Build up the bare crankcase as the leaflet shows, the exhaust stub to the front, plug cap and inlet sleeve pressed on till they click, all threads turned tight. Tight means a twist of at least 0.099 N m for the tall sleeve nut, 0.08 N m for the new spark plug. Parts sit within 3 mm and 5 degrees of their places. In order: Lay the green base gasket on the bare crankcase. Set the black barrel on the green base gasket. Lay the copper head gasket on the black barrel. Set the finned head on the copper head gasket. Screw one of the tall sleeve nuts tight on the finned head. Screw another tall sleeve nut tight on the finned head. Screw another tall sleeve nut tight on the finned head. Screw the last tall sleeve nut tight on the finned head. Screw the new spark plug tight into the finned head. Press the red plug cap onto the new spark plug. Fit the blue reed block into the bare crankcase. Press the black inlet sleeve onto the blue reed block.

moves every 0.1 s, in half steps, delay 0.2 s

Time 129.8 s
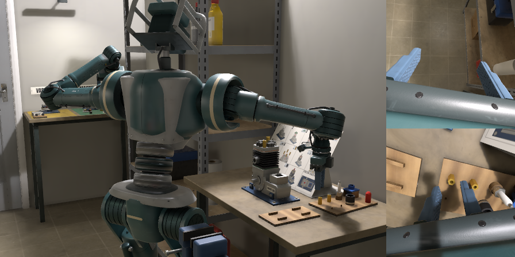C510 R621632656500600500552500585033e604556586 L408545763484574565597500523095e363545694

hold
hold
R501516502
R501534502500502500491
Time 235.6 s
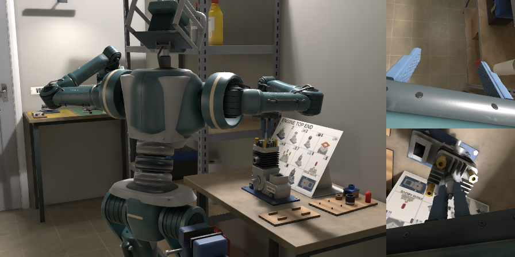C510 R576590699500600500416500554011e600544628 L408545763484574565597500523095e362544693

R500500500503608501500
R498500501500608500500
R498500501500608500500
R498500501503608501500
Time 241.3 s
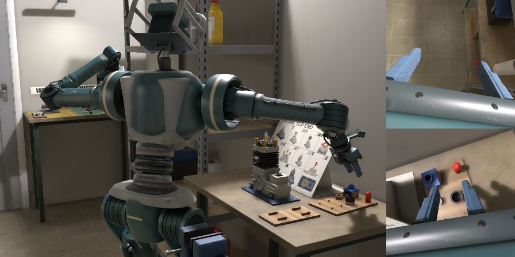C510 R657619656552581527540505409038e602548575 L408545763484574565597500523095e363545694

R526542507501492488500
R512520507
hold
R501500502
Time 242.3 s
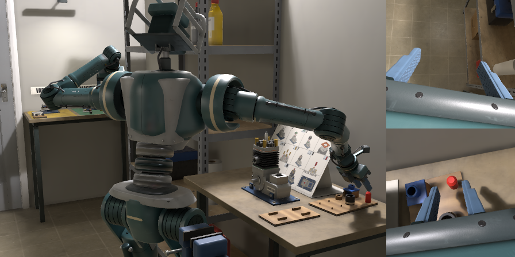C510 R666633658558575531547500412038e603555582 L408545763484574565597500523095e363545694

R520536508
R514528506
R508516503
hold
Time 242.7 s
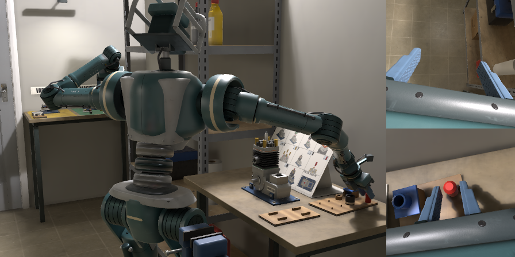C510 R670641660558575531547500411031e603561589 L408545763484574565597500523095e363545694

hold
R500500500500502500477
hold
hold
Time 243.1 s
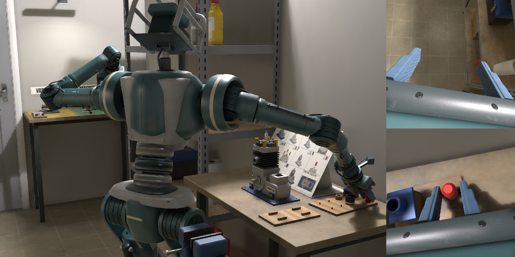C510 R671643661558575531547500411031e603562591 L408545763484574565597500523095e363545694

hold
hold
hold
R498476501
R496450502500498500500
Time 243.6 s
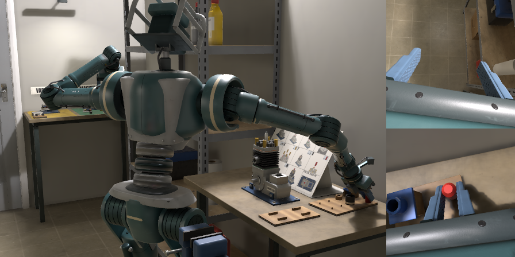C510 R671643661559575530546500411020e603562591 L408545763484574565597500523095e363545694

R489422505500494500500
R479406508500492500500e504454462
R465398515500490500500e502448459
R451400522499490503500e498460463
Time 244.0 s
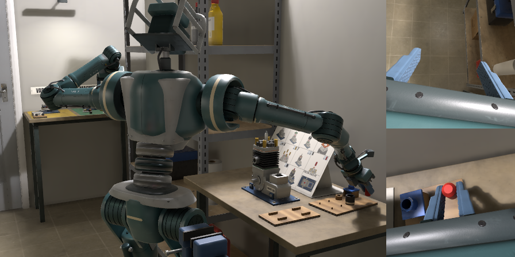C510 R670634661558575531547500412020e603558587 L408545763484574565597500523095e363545694

R437406526499490503500e497474470
R428412531500490500500e497472475
R419424535500488500500
R414428538498488501500
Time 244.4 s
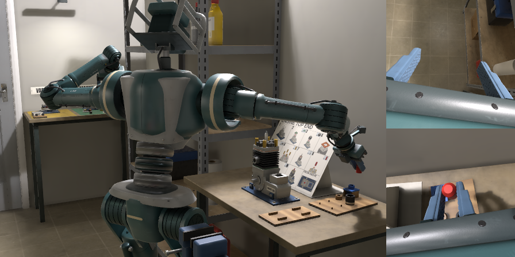C510 R660612665555576535554500416020e603549579 L408545763484574566597500523095e363545694

R408436541499490503500
R407442541501490502500
R404446545500490500500
R401452544500490500500
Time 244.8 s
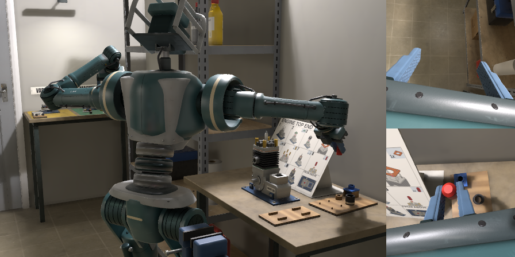C510 R639595674551576540561500421020e603545578 L408545763484574565597500523095e363545694

R401456544500490500500
R400460545500490500500
R398464546500488500500e509490563
R396466547500488500500
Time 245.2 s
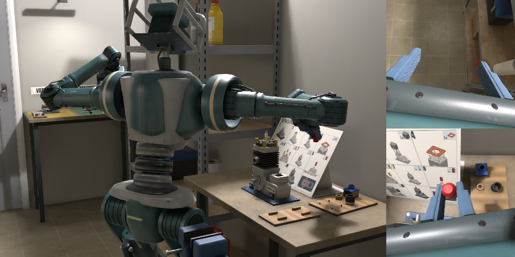C510 R621586682549576543566500425020e605545584 L408545763484574565597500523095e363545694

R395470545500490500500
R395476545501490502500
R400482545501490502500
R410488540500492500500e490492583
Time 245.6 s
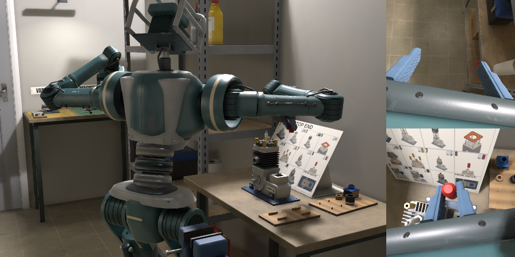C510 R598578692546576547572500430020e606543598 L408545763484574565597500523095e363545694

R435500527502494499500
R463514516502496499500
R486516507
hold
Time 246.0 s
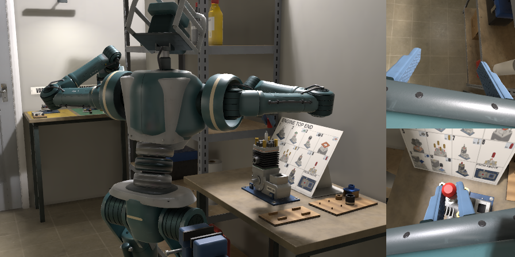C510 R578576700542575550576501435020e604543616 L407545763484574565597500523095e363545694

hold
hold
R500510500
R500520500500504500500
R500526500
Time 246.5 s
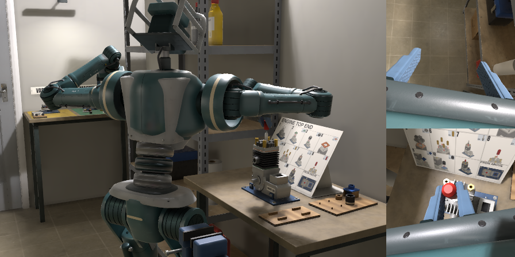C510 R577578700542575551576501435020e604544616 L408545763484574565597500523095e363545694

R500528500
R499528498
R499524498
R500522500
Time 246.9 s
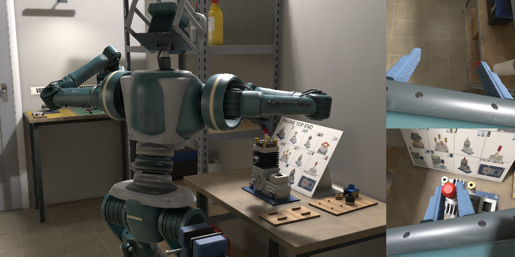C510 R577583700543575550575501434020e603546617 L408545763484574565597500523095e363545694

R500518500
R500520500498500501500
R500526500
R500526500
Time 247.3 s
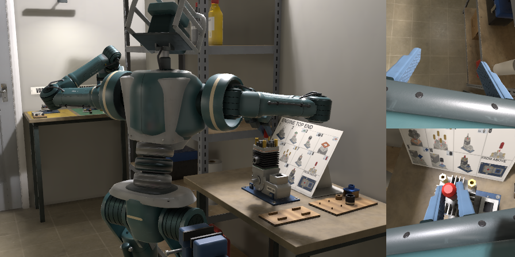C510 R577586700544574551575501434020e603548616 L407545763484574566597500523095e363545694

R500526500
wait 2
R500518500
R500510500
R500502500
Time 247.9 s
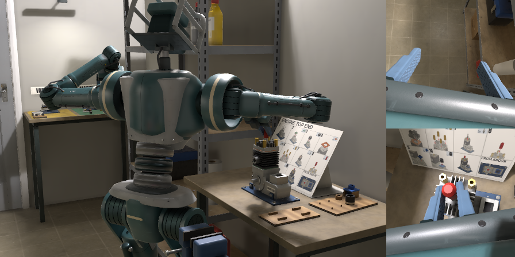C510 R577587700544574551575501434020e603548616 L407545763484574566597500523095e363545694

R500496500
R500494500
hold
hold
R500500500
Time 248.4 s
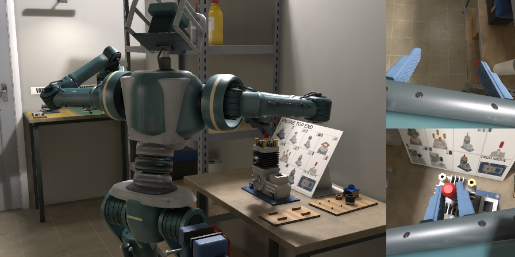C510 R577587700543576549575500434020e603548617 L408545763484574565597500523095e363545694

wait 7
R500500500500500500516
hold
hold
hold
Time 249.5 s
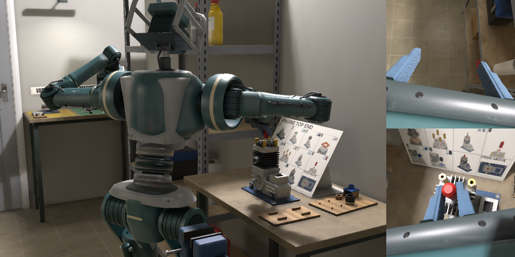C510 R577586700543575550575500434023e603548617 L408545763484574565597500523095e363545694

R499496498
R495476494
R494452487
R502434477498498501500
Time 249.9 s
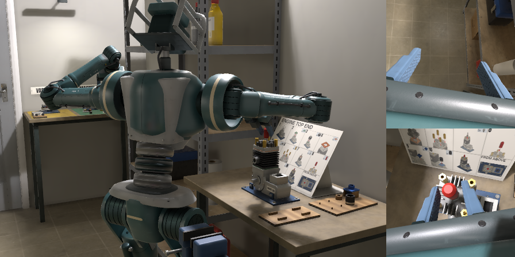C510 R577586700543576549575500434036e603547617 L408545763484574565597500523095e363545694

R522434467498496501506
R558470460498496501500
R586512458498494501500
R596540460498494501500
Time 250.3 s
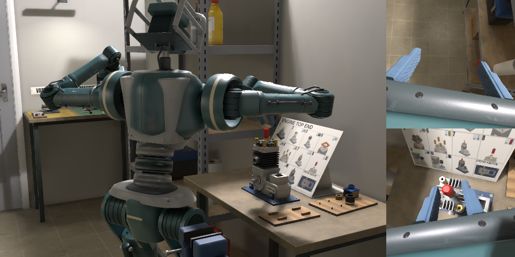C510 R579574696542576550576500435039e605543612 L407545763484574565597500523095e363545694

R594548465498494501500
R591554468498494501500
R591560468498494501500
R590562469498494501500
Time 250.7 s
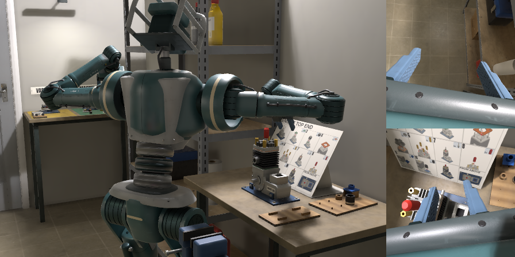C510 R598580687539577550579500439042e606545591 L408545763484574565597500523095e363545694

R588564470498494501500
R587564473498494501500
R585566474498494501500e495498480
R586568476498494501500
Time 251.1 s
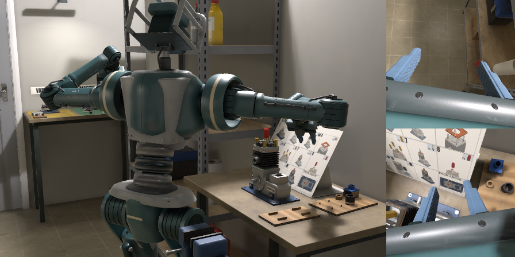C510 R617593681536578551582500442042e603546578 L408545763484574565597500523095e363545694

R587568477
R583572479498496501500
R580572481498494501500
R579572484498494501500
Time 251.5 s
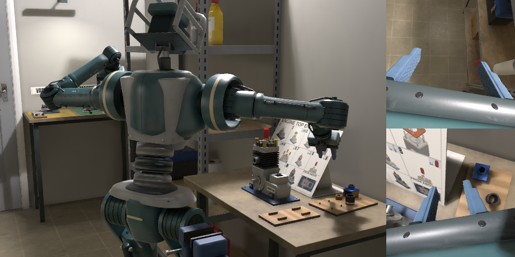C510 R636608676534579551584500446042e603547576 L408545763484574565597500523095e363545694

R573570489500494500500
R554558496500496500500
R536542500500496500500
R519520502
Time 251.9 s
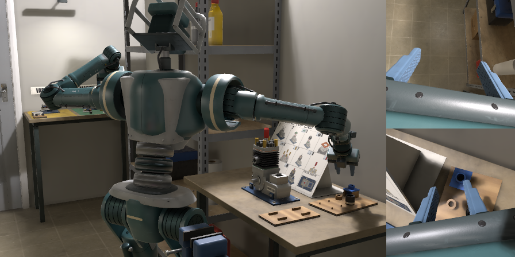C510 R653623673531580552586500449042e604552582 L408545763484574565597500523095e363545694

R507506501
hold
hold
R503518510
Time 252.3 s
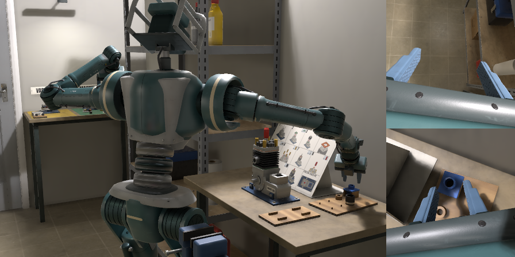C510 R658629673529580553587500451042e604555586 L408545763484574565597500523095e363545694

R505534520498500501492
R506540522
R509532518
R505518511
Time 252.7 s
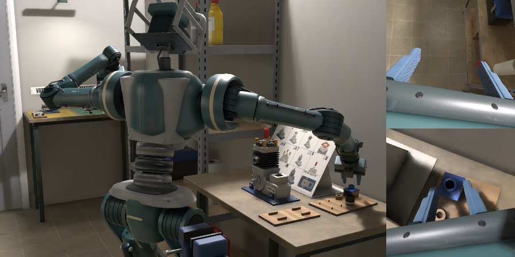C510 R658633675529580552587500451042e604557589 L408545763484574565597500523095e363545694

hold
hold
R500500500500500500476
hold
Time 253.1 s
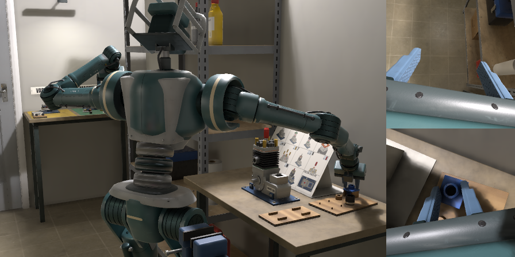C510 R659637677529580552587500451034e603560594 L408545763484574565597500523095e363545694

hold
hold
hold
hold
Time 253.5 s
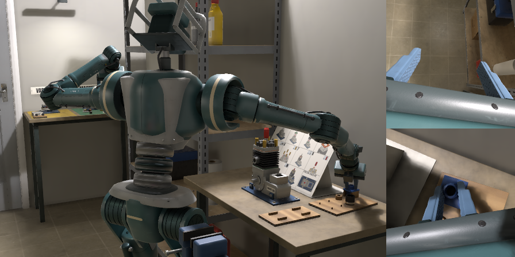C510 R659637677529580552587500451023e603560594 L408545763484574565597500523095e363545694

R500480500
R497460499
R479446497501502497500
R455446495
R429452492503502496500
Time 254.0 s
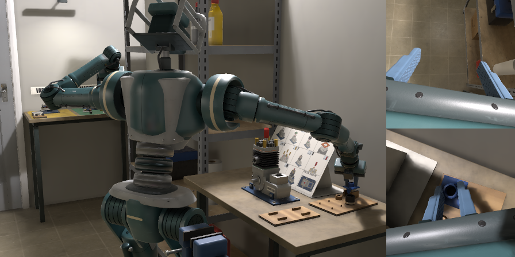C510 R659631677530580552587500451023e604556590 L408545763484574565597500523095e363545694

R410458489503504496500
R400456487503504496500
R397456486502504495500
R397462495502502495500
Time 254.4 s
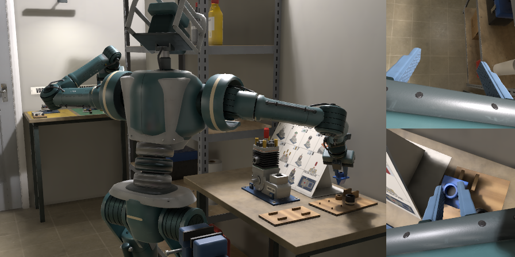C510 R643621675533578553586498449023e603550578 L408545763484574565597500523095e363545694

R397470504503502496500
R393476510503504496500
R393482513503504496500e504506518
R392488515503504496500e509510531
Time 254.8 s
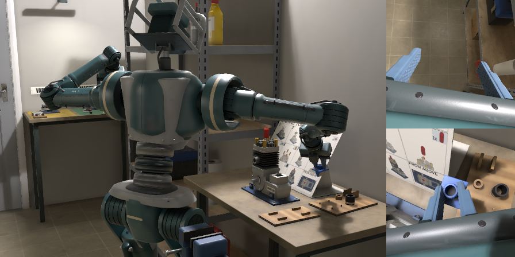C510 R623614674537576553585496447023e602549573 L408545763484574565597500523095e363545694

R393492517502504495500
R398496514502504495500
R410500513503502496500
R437508509
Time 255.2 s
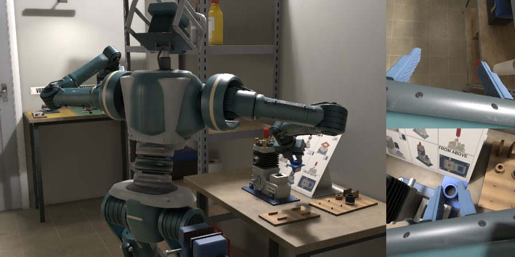C510 R600611677542574553583494444023e603551579 L408545763484574565597500523095e363545694

R467516505
R486512503500500500500
hold
hold
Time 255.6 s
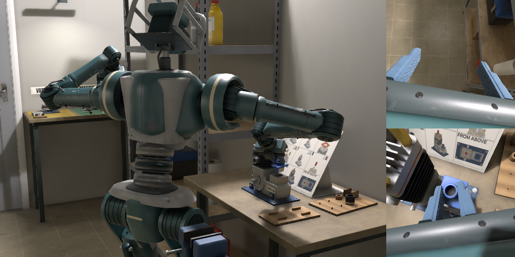C510 R586612679543572554582493443023e603558587 L408545763484574565597500523095e363545694

hold
R502502499
R502508499
R502510499501502497500
R500510500
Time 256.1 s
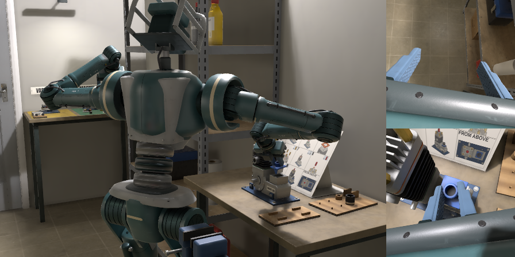C510 R586613679544572554582493443023e603558588 L408545763484574565597500523095e363545694

R500508500
R496506500e504488509
R492504497e509472518
R493504499e512460525
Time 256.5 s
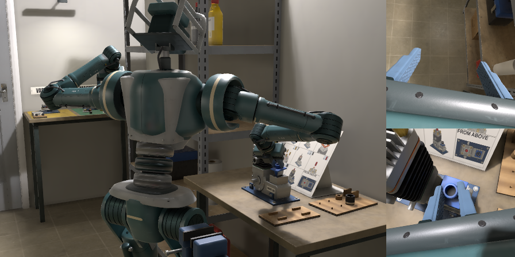C510 R586615678545571554581492442023e603559588 L408545763484574565597500523095e363545694

R497506499499500503500e511454526
R502506499495500509500e508456516
R504506500492500515500
R504506500491500518500
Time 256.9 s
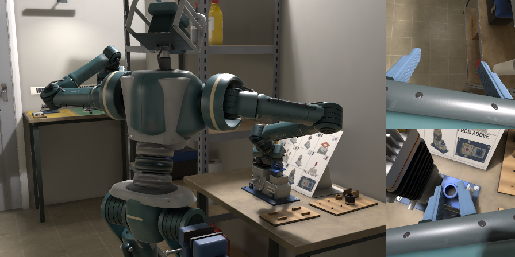C510 R585616679545571554582492443023e605552593 L408545763484574565597500523095e363545694

R505506502493500517500
R504506503495500513500
R503508501
R502510499
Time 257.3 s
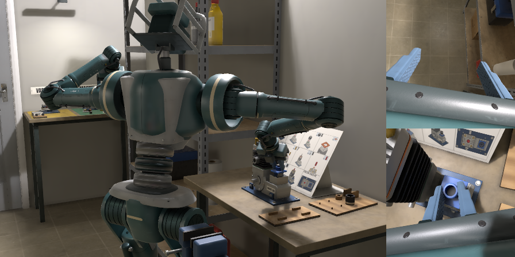C510 R587617679535580549582499443023e606547592 L408545763484574565597500523095e363545694

R502512499500500500500
R500512500
R500510500
R500508500
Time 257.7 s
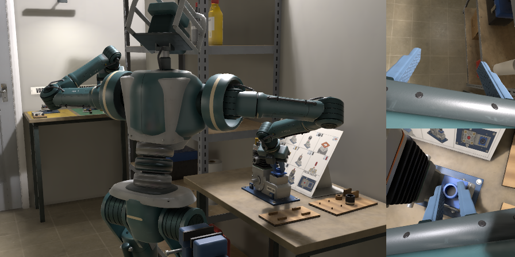C510 R587619679534580549582500443023e606548592 L408545763484574565597500523095e363545694

R500508500
R500508500
hold
hold
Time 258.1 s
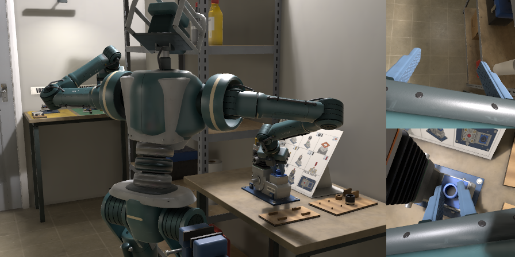C510 R587621679534580549582500443023e605549593 L408545763484574565597500523095e363545694

R500500500
hold
hold
hold
R500500500500500500517
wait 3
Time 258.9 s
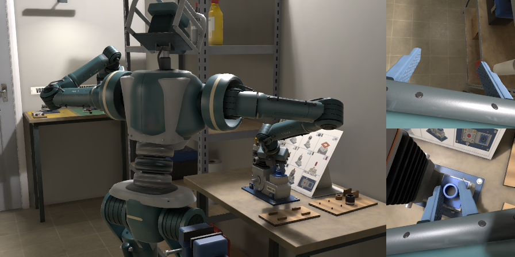C510 R587621679534580549582500443035e605549593 L408545763484574565597500523095e363545694

hold
R497486495
R497468488500500500512
R520462472500504500500
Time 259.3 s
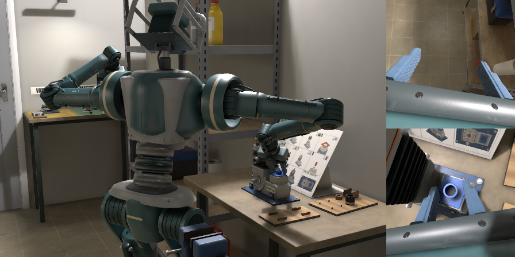C510 R587620678534580549582500443040e605548592 L408545763484574565597500523095e363545694

R550470457500510500500
R579484448500514500500
R593498445501516497500
R601508446501516497500
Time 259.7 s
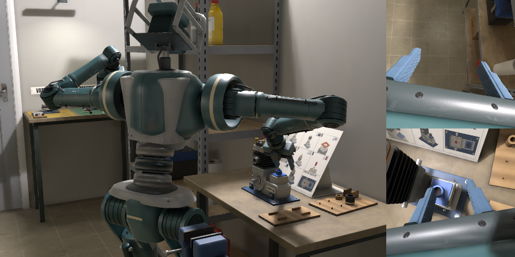C510 R594614672536580547579500439052e605546584 L408545763484574565597500523095e363545694

R602514450501516497500
R603520452501516497500
R600526455501516497500
R601534461503516496500
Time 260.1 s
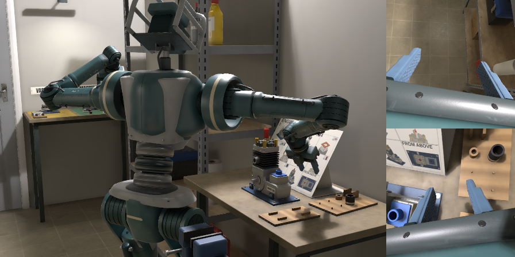C510 R615616661543579543571500430052e600544569 L408545763484574565597500523095e363545694

R598542468504516498500
R588550479502514499500e512506525
R573556491501512497500e517506539
R554548500503510496500
